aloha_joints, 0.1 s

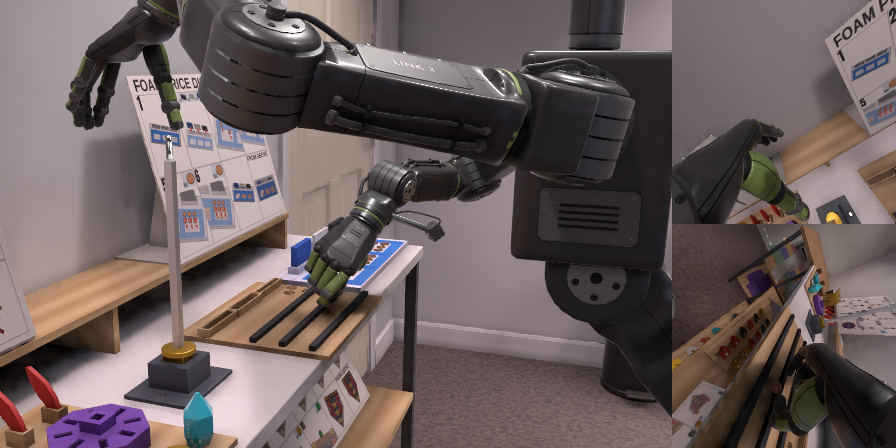R joints 47 46 -70 127 44 -54 -20, 393 -58 21, 46 -2 -89, 3 100 -1, 18, tips 17 24 107, 17 70 108, 6 43 74, -10 40 66, -21 39 59. L joints 101 40 -71 91 71 -92 48, 563 191 324, 0 0 -100, -100 0 0, 96, tips 15 12 123, 21 -106 124, 4 -106 125, -13 -107 122, -28 -104 102. Torso joints 356. Base. Camera 45 958 395, 30 -93 -22, -95 -31 1
[1.771, 0.698, -1.243, 1.587, 1.234, -1.605, 0.829, 1.00, 0.015, 0.012, 0.123, 0.021, -0.106, 0.124, 0.004, -0.106, 0.125, -0.013, -0.107, 0.122, -0.028, -0.104, 0.102, 0.819, 0.807, -1.225, 2.219, 0.776, -0.944, -0.348, 0.19, 0.017, 0.024, 0.107, 0.017, 0.070, 0.108, 0.006, 0.043, 0.074, -0.010, 0.040, 0.066, -0.021, 0.039, 0.059, 0.356, 0.000, 0.000, 0.000]

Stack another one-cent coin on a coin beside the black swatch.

[1.770, 0.698, -1.243, 1.587, 1.234, -1.605, 0.829, 1.00, 0.015, 0.012, 0.123, 0.021, -0.106, 0.124, 0.004, -0.106, 0.125, -0.013, -0.107, 0.122, -0.028, -0.104, 0.102, 0.817, 0.811, -1.226, 2.218, 0.778, -0.939, -0.352, 0.19, 0.017, 0.024, 0.107, 0.017, 0.070, 0.107, 0.007, 0.043, 0.075, -0.010, 0.040, 0.067, -0.021, 0.039, 0.059, 0.356, 0.000, 0.000, 0.000]
